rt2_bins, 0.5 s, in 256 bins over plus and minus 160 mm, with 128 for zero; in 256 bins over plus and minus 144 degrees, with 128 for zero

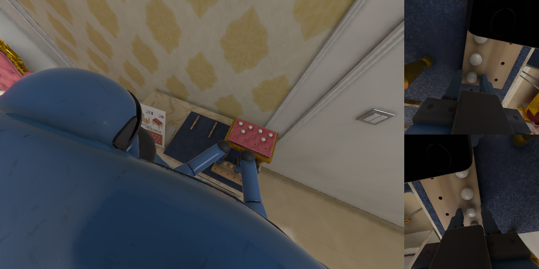R 418 -35 46, 0 0 -100, 99 14 0, 42. L 399 95 46, 0 0 -100, -99 -14 0, 42. Base. Camera 97 15 941, 39 29 -87, 57 -82 -1

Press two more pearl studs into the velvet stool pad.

0 128 129 128 128 128 128 255 128 128 128 128 128 128 255 128 128 128
